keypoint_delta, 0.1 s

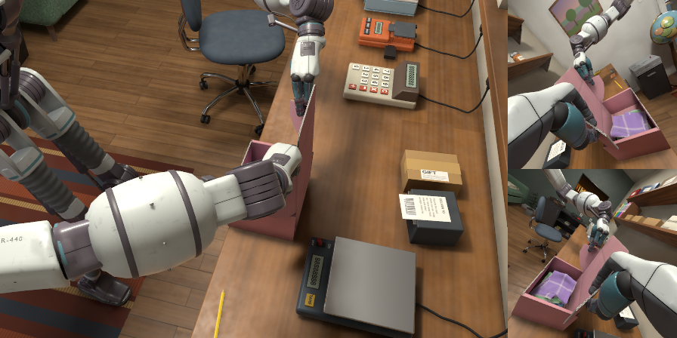R 64 763 624, 15 97 21, 40 -26 88, 1, tips 19 43 152, 25 73 153, 9 56 79. L 120 762 877, 4 96 -26, 7 26 96, 0, tips 19 -44 153, 25 -68 154, 9 -56 79. Base. Camera 1743, 0 75 66, 100 0 0

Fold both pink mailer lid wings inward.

R498501506507499499503502492t503507498i501495498m500500501 L496502497505499501505499501t503492498i501505498m500500500 B500500500
